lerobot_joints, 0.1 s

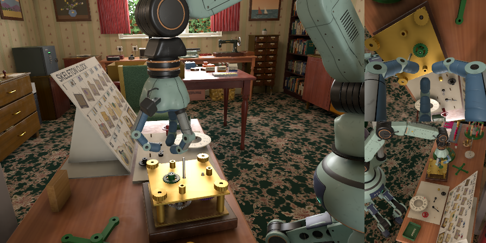R joints -46 25 79 -9 68 72, 388 384 136, 0 0 -100, 92 -40 0, 25, tips 0 -20 133, 18 10 132, -18 10 133. Torso joints 143. Base. Camera 200 816 360, 32 -89 -33, -94 -33 -2
{"j1.pos": -45.6, "j2.pos": 25.0, "j3.pos": 78.7, "j4.pos": -9.0, "j5.pos": 68.3, "j6.pos": 71.7, "grip.pos": 17, "thumb_x.pos": 0.0, "thumb_y.pos": -19.9, "thumb_z.pos": 132.9, "index_x.pos": 17.7, "index_y.pos": 10.3, "index_z.pos": 132.1, "middle_x.pos": -17.7, "middle_y.pos": 10.1, "middle_z.pos": 132.8, "t1.pos": 143.1, "forward.pos": 0.0, "left.pos": 0.0, "turn_left.pos": 0.0}

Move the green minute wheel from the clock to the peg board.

{"j1.pos": -47.1, "j2.pos": 25.7, "j3.pos": 79.2, "j4.pos": -8.9, "j5.pos": 67.6, "j6.pos": 77.8, "grip.pos": 18, "thumb_x.pos": 0.0, "thumb_y.pos": -19.9, "thumb_z.pos": 132.9, "index_x.pos": 17.7, "index_y.pos": 10.0, "index_z.pos": 131.5, "middle_x.pos": -17.8, "middle_y.pos": 9.9, "middle_z.pos": 132.6, "t1.pos": 143.1, "forward.pos": 0.0, "left.pos": 0.0, "turn_left.pos": 0.0}
